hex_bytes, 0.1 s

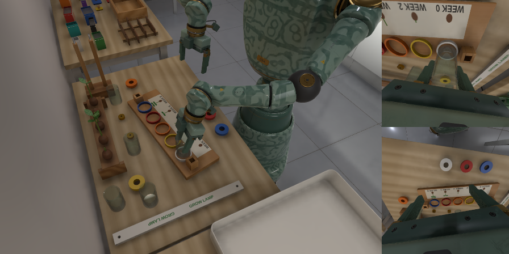R 2 606 846, -9 99 -10, 70 -1 -72, 110. L -37 726 546, -31 94 -14, 41 0 -91, 51. Base. Camera 821, -1 76 65, 100 1 0

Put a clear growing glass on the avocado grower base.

80080080080080080000080880281F8008008009FF800800800
